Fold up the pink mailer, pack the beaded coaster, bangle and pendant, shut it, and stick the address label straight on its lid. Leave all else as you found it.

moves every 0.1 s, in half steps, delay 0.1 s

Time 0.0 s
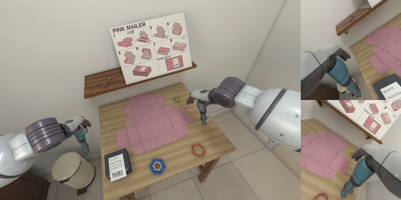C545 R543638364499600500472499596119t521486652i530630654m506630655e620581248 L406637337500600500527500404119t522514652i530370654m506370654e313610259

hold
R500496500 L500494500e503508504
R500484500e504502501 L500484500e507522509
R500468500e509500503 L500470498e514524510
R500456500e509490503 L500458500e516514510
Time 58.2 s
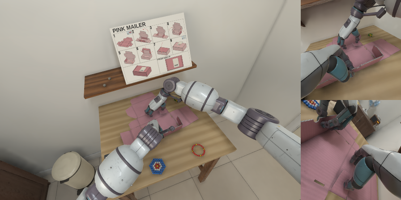C545 R490683405495597524409505459073t521509653i530603655m506603654e600634336 L496678356531595506534494406000t521455652i529437652m506436653e407649247

R518478511496500511500e520494501
R533460515491500520500t501504500e536494500
R545446517484498525500
R555440514480498525500t500501500
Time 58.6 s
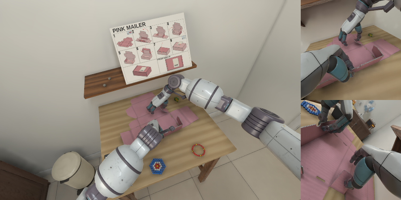C545 R494676407486597520409495459069t522513653i530603655m506603654e604633336 L496678356531595506534494406000t521455652i529437652m506436653e407649247

R565428514474498526500t500499500
R576432508470496525500
R588452496471496523500
R599478484475496520500
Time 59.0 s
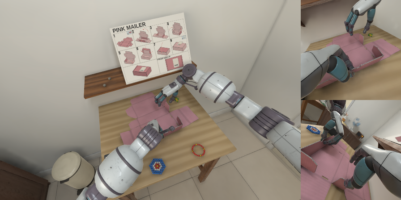C545 R507661408467594502413471460069t522513653i530603655m506603654e612633335 L496678356531595506534494406000t521455652i529437652m506436653e407649247

R606494477477494518500e569518473
R607500475477494518500e566516471
R607502473477494518500e562518468
R605510471478494516500e558518467 L502516502
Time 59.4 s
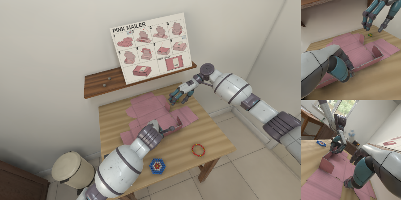C545 R529659402455588486419453464070t522513653i530603655m506603654e626636330 L496678356531595506534494406000t521455652i529437652m506436653e407649247

R598532468485494508500e559520462 L502504502
R586552468e559520460 L503490504
R570564469 L503472504
R553566473498500500500 L499454504
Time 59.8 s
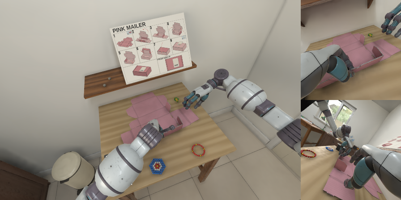C545 R549666395451584478423446465070t522513653i530603655m506603654e640641322 L496676356531595505534493406000t521454652i529437652m506435653e407649248

R527572481 L498448502e495474519
R504566489 L498456502e495476517
R482538491 L498476502
R472514488
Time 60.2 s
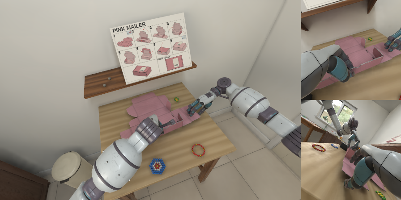C545 R553679392450584478424445466069t522514653i530603655m506603654e643645316 L496667357531595505535494406000t521454652i529436653m506435653e406644251

R467504485
R471504484
R482504491t499498501
R491504497t499498501
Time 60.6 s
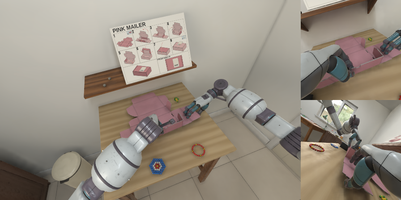C545 R547679389451584478423446466069t522513653i530603655m506603654e642647316 L496666357531595505535493406000t521454652i529436653m506435653e406644252

hold
hold
Rt499499500 L502520500
L502536500
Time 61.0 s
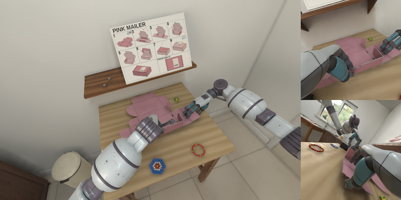C545 R547679389451584478423446466070t522513653i530603655m506603654e642647316 L495666357531595505534493406000t521454652i529436653m506435653e406644252

L504546497
R496506499 L504544499
R491496497 L504546497
R487480494 L502540498e502512489
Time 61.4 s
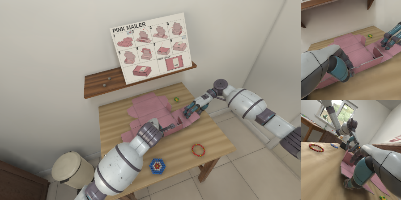C545 R547679389451584478423446466070t522512653i530603655m506603654e642647316 L496676356531595505534493406000t521454652i529436653m506435653e407648249

R479458493e505488507 L502526500e499504494
R471442494
R461440498t500502500
R451448500t500503500
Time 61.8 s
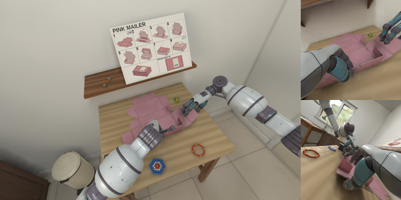C545 R542669387451584478423446466072t521510653i530603655m506603654e643645317 L496677356532595506534494406000t521454652i529437652m506436653e406648248

R443456497
R438464494t500504500
R434474492e472496517
R432482493t500504500e470498515
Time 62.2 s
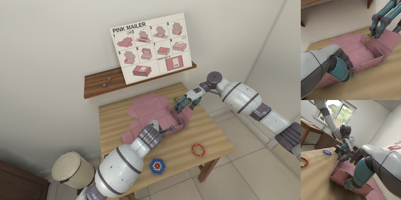C545 R531660386451584478423446466071t521511653i530603655m506603654e638644320 L496677356532595506534494406000t521454652i529437652m506436653e406648248

R431494487e467506511
R437506484e470512505
R469504495
R507498509
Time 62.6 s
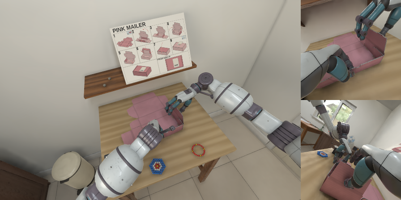C545 R517659382451584477423446466069t521514653i530603655m506603654e631645323 L496677356532595506534494406000t521454652i529437652m506436653e406648248

R542494522500500502500
R559492529
R566496532t500501500
R564504532e522484501
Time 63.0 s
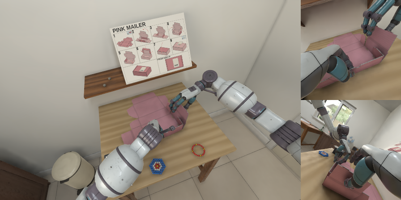C545 R526657387450584478424445466069t521514653i530603655m506603654e634643323 L496677356532595506534494406000t521454652i529437652m506436653e406648248

R562502531t500500499e523482502
R557490529t500499500e519480503
R548470525
R538456520
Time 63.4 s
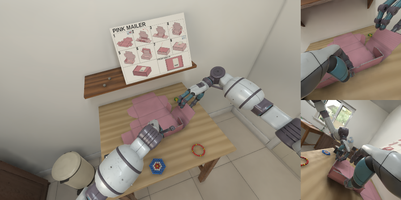C545 R539655392450584478424445466069t521514653i530603655m506603654e638640323 L496677356532595506534494406000t521454652i529437652m506436653e406648248

R520468511
R507490505
hold
hold
L500510500
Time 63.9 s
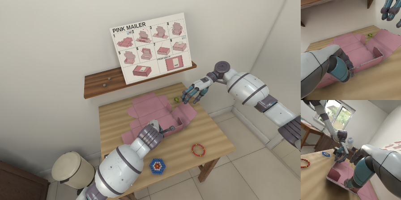C545 R543650394450584478424445465069t521513653i530603655m506603654e640637324 L496677356532595506534494406000t521454652i529437652m506436653e406648248

L500502502500500500500
L501500504500502500500
L501500504500506500500
L503502504500508500500
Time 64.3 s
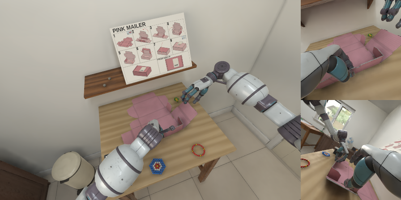C545 R543650394450584478424445466069t521513653i530603655m506603654e640637324 L496677356532595505534494406000t521454652i529436653m506435653e406648248

R500500500 L503502504500508500500
L501502506498506500500
L501502506498506500500
hold
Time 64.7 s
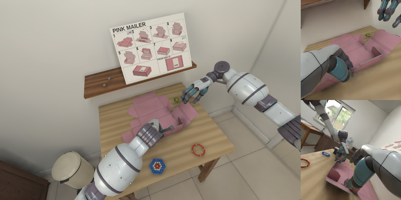C545 R543650394450584478424446466069t521513653i530603655m506603654e640637324 L496677357532595504529494405000t522454652i529436653m506436653e406648248

hold
hold
R491504483494518491500t500503500i500497500m500497500 Lt501487496i500507497m500503499
R483508466491536481500t500506500i500496500m500498500 Lt500501500i500501500m500501500
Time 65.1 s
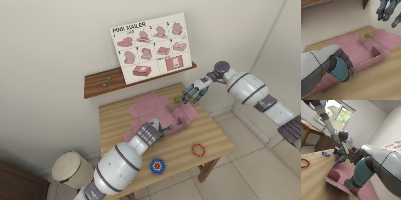C545 R543650394450584478424445466069t521513653i530603655m506603654e640637324 L496677357532595503528494404000t522454652i529436653m506436653e406647248

R479506455489544480500t500501500i500499500m500499500e580496455 Li500499500m500499500
R479504455489546480500t500503500i500497500m500497500 Lt500499500i500501500m500500499
R479508457489546480500t500504500i500495500m500495500 Lt500498500i500500499
R477508459489546480500t500504500m500494500 Li500499500m500499500
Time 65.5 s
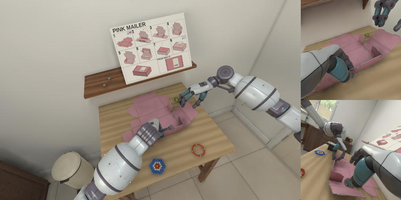C545 R539651387458589484410457494064t521516653i530600655m506601654e653636316 L497677357532595503528494404001t521457652i529435653m506435653e406647248

R477508459489546480500t500504500i500495500m500495500 Lt500502499i500495500m500496500
R477508459489546480500t500504500i500495500m500495500 Lt500501499
R477506457489546480500i500495500m500496500 L500500500t500505499i500493500m500493500
R475506459489546481500t500504500i500495500m500496500 Li500496501m500494501
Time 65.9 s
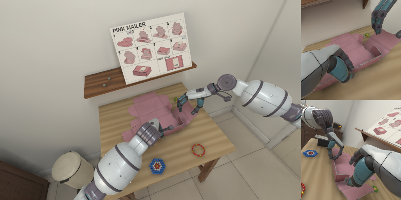C545 R535654379469594488408473527052t521521653i530593655m506594654e663630312 L497677357532595503528493404006t521458652i529432653m506432652e406647248

R470512462488546486500t500504500i500496500m500496500 Lt500506501i501493501m500491501
R460520464484546490500t500504500i500496500m500496500 L500494498i501494501m500493501
R454522467485548492500t500504500i500498500m500497500 L496464486500492500500t500506501i501492501m500492501
R454522467485548494500t500507499i500495499 L486432476500486500500t500503501i500495501m500496501e486476504
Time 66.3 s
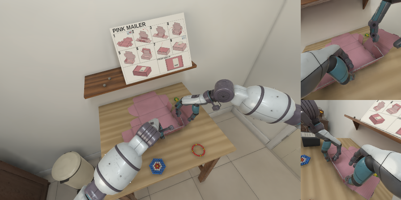C545 R529656370476596487420488559042t522526653i529588655m506589654e664628313 L497677357532595503527493404020t521464652i529424654m506423653e406647248

R454520467485548494500t501515497i500489498m500495499 L463432471498486502500t500505501i500494501m500495501e473466494
R454520465483546495500t500501500i500499500m500498500 L439454471497490505500t500502500i500497500m500498500
R454524467483546493500t500499500i500501500m500500501e443534521 L413480477497494505500t500505500i500495500m500495500
R457526472485544492500t500501500i500500501m500499500e442532519 L398500482497498505500t500501500i500499500m500499500
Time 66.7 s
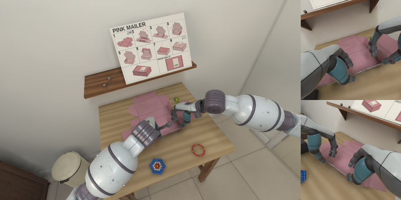C545 R519661363474595484445499583025t522536652i529580653m506585654e655635316 L489665352530595505536494407031t521469653i529417655m506417655e401642246

R470540487491528495500t500497501i500502501m500501501e459530509 L392508481497500505500t500504500i500497500m500496500
R484556499t500503500i500498500m500498500 L398508482497502505500t500506500i500494500m500494500
R493566507t499498501i501500500m500499500 L437504488t500510500i500491500m500491500
R494560511t500502500i500498500 Lt501511500i500489500m500490500
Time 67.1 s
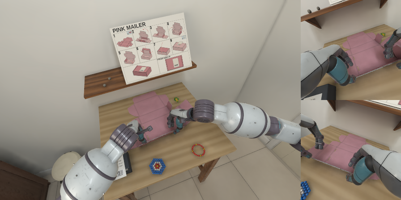C545 R512669360473595482464507593031t522533653i529583655m506585655e647641317 L467665347527596503537493407039t521473653i530413655m506413654e391635232

R495540507t500508499i500495499m500497499 L500502502t501511500i500489500m500489500
Rt500501500i500499500m500499500 Lt500510500i500490500m500490500
Rt500498500i500502500m500499500 Lt500506500
Lt500502500
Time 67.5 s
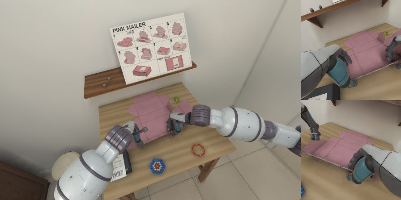C545 R511678361474595482463508593022t522538653i530579654m506582654e646645316 L465666347527596503537493407066t521486653i530400655m506400654e390634230

hold
Lt500499500
R502500500
R502498500 L502500500
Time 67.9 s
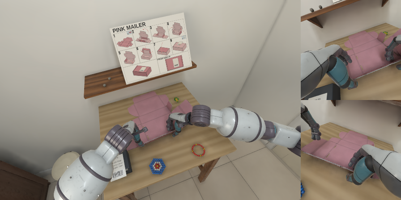C545 R511677361474595482463507593028t522534653i530582654m506583654e646645315 L465666347527596503537493407071t521488653i530397655m506397654e390634230

L502500498
hold
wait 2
Rt500502500i500497500m500497500
Rt500504500i500496500m500496500
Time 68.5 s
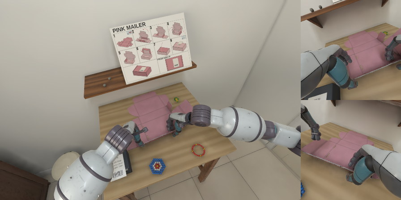C545 R512677361474595482463507593028t522534653i530582654m506583654e646644315 L465666347527596503537493407070t521487653i530397655m506397654e390635230

Ri500496500m500496500
Rt500503500i500495500m500496500
Rt500503500i500496500m500496500
Rt500503500i500495500m500496500
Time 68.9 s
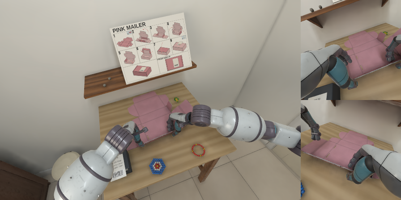C545 R512677361474595482463507593019t522538653i530577655m506577654e646644315 L465666347527596503537493407070t521487653i530397655m506397654e390635230

Rt500503500i500495500m500496500
Rt499503500i500495500m500496500
Rt499503500i500495500m500496500
Rt500503500i500495500m500495500
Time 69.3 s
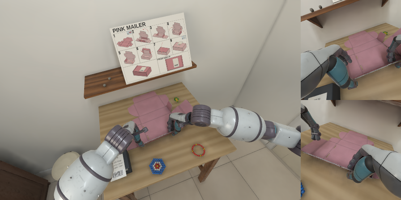C545 R512677361474595482463507593010t521541653i530571655m506573654e646644315 L465666347527596503537493407070t521487653i530397655m506397654e390635230

Rt500504500i500495500m500495500
Rt500499500i500499500m500499500
Rt501510497i500494497m500497498
Rt502521492i499488494m501494496
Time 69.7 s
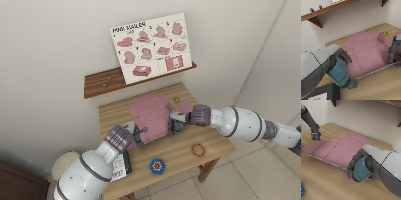C545 R512677361474595482463507593006t521542653i530567655m506570655e646644315 L465666347527596503537493407070t521487653i530397655m506397654e390635230

Rt503528489i499484492m501491495
Rt503524490
Rt503523491i500484493
hold
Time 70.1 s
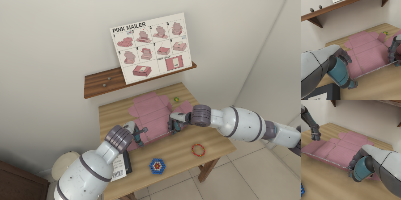C545 R512677361474595482463507593000t521547651i529565653m506568653e646644315 L465666347527596503537493407070t521487653i530397655m506397654e390635230

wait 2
R500504498
R500510498
R500514498
R500516498
R500518500
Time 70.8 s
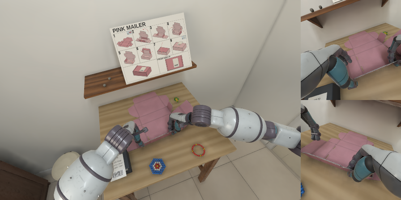C545 R512677361473595483463506593000t521547652i530565653m506568653e646645315 L465665347527596503537493407070t521487653i530397655m506397654e390635230

hold
hold
R500518498
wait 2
L502536512
R500520500 L503568522496500499500e513522506
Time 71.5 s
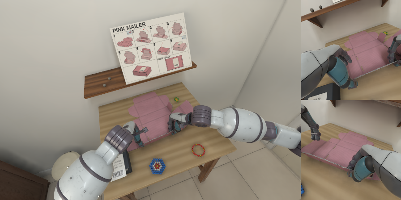C545 R512677361473595483463506593000t522547652i530565653m506568653e647645315 L465665347527596503537493407070t521487653i530397655m506397654e390635230

L502576528493502497500
L497558535493504497500
R500520498 L495532547494512499500
L495504559496520499500
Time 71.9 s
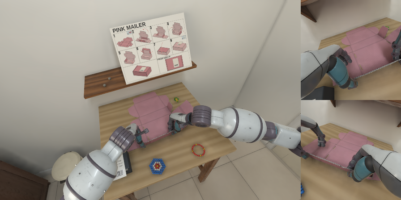C545 R512677361473595483463506593000t522547652i530564653m506568653e647645315 L465679352528596499535489407071t521488653i530397655m506397654e393639233

L504488564498526498500
L522490561500530500500
L537492555500534500500t500498500
L548496545500534500500e527490554
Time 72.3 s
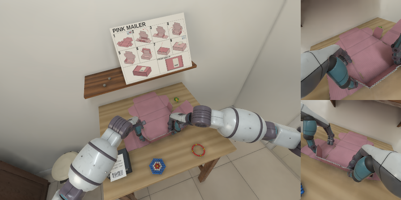C545 R512677361473595483463506593000t522547652i530564653m506568653e647645315 L467678363528596491517486402072t521489653i530397655m506397654e397638244

L556498532500534500500t501497500e526492549
L562500521502532500500e527498542
L564506508500534500500t502497500e526504534
L559506501500532500500e523504529
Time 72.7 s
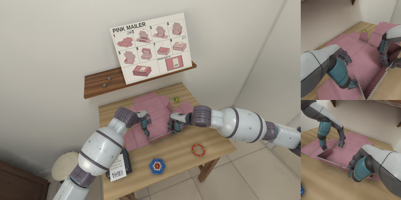C545 R512677361473595483463506593000t522547652i530564653m506568653e647645315 L478677370524596485492486401071t520488653i530397655m506397654e403637255

L538506498500520498500e513502516
hold
L500502502t502500500
Lt502501500
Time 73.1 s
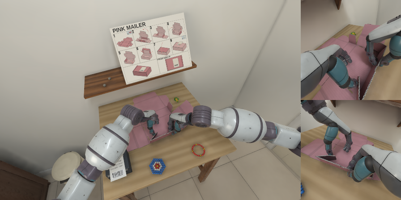C545 R512677361473595483463506593000t522547652i530564653m506568653e647645315 L486678370522596481477486404069t521486653i530397655m506397654e406637259

hold
hold
Lt501501500
L498504502t501502500
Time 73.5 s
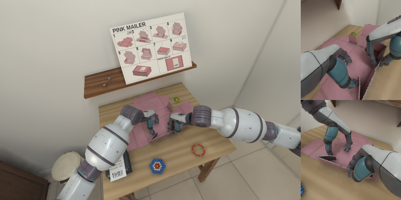C545 R512677361473595483463506593000t522547652i530564653m506568653e647645315 L486678370522596481477486404069t522486653i530397655m506397654e406637259

hold
Lt500502500
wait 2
L481464495514506502500
L462430490529512504500
R500520498 L449426500535520501500
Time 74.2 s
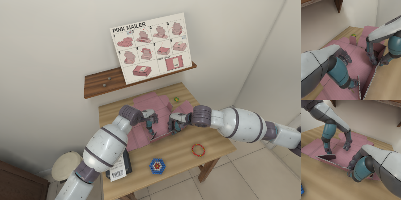C545 R512677361473595483463506593000t522547652i530564653m506568652e647645315 L484673369520597487474493404070t522487653i530397655m506397654e405636257

L452448516532528499500
L452462530532532497500t499500500
L451466536532534497500
L449468534532534497500
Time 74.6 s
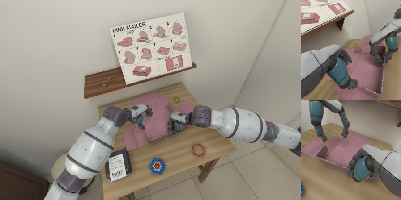C545 R512678361473595483463506593000t522546652i530564653m506568652e647645315 L474662373520598507456516412071t522488653i530397655m506397654e397633249

R500516500 L451472534532534495500
R498500502 L448494532528536496500
R497482505 L444518531526538496500
R497464507 L444532529523540494500
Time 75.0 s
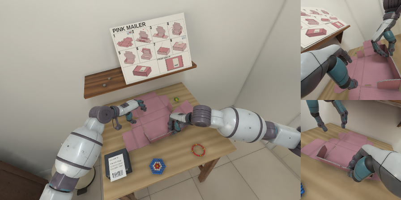C545 R512677361473595483463507593000t521547652i530564653m506567653e646645315 L463658380526594523435534432071t521488653i530397655m506397654e396634246

R497452507 L444532527525540494500
R497450505 L443532525525540494500
R499452504 L447534525524536496500
R499452506 L468548517514522498500
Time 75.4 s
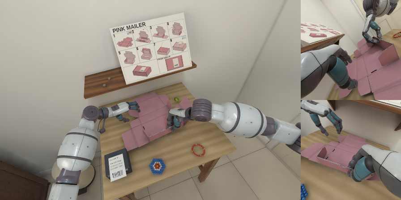C545 R511667362474595482463507593000t522547652i530565653m506567653e645642318 L451664386538587531422548461071t521488653i530397655m506397654e403641251

R499456506e495478519 L489562510504510501500e523512517
R498472502 L500570502e515516506
L504562501e514518502
L517542505e515516504
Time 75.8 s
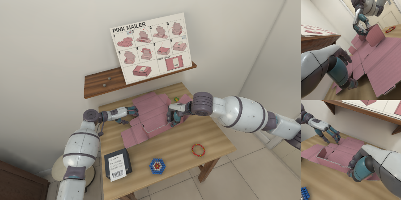C545 R511660363474595482463507593000t522548652i530565653m506567653e644638321 L449677388541586531419550469071t521488653i530397655m506397654e409644256

L530514511e513508508
L535500515e512502510
L534500513t500499500e512502510
L524500508e507502507
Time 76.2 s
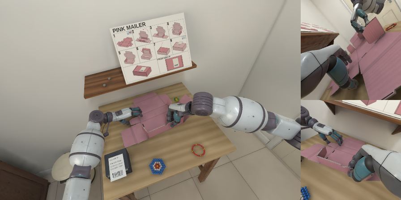C545 R511660363474595482463507593000t522548652i530565653m506567652e643638321 L455680391541586531419550468071t521488653i530397655m506397654e412646258

Le504502501
Lt501498500
hold
R500504500
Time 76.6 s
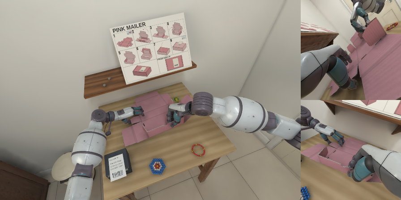C545 R511660363474595482463507593000t522547652i530565653m506566652e644638321 L457680391540586531419550468071t521488653i530397655m506397654e413647259

R500520498 L504504501498498511500
R501538496 L509508503496498523500
R503548493 L511508502494498529500
R503548495 L510508500493498530500t502498501
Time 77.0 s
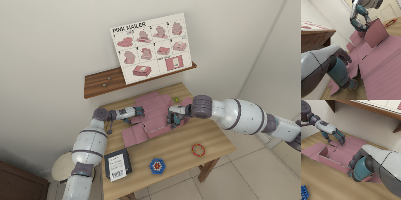C545 R511665363474595482463508593000t522547652i530565653m506566652e644640320 L457681392531590529415540467071t521488653i530397655m506397654e412645259

R503548495i499483492m500496498 L511508502493498530500e486466514
R501548494 L511508502493498530500t502497501e488464516
R501548494 L509508503494498529500
R503544493 L509508503494498527500
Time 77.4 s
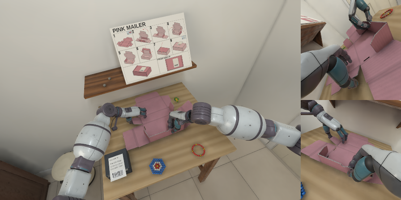C545 R511675362474595482463507593000t521547652i529565653m506566652e646644316 L459683392510596525409519464070t522487654i530397655m506397654e410638262

R503528495 L506506501497498519500t500499500
Rt503523490i500485493m500496498
R500524500 Lt500499499
Lt500499499
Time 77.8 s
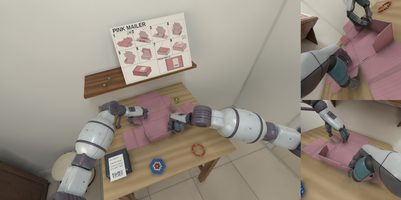C545 R512677361473595483463506593000t522547652i529564653m506565652e646646314 L459684392500597523407509463070t522487654i530397655m506397654e409635264

L499504504
hold
L509500505497500509500t499500500
L522494511496500523500
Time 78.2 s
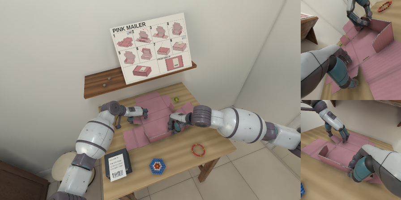C545 R512677361473595483463506593000t522546651i529564653m506565651e646646314 L459684392499597523407508463069t522486653i530397655m506397654e409635264

L537488516493500532500
L546486519489500536500
L550488522489500532500
L555490526490500526500e544462562
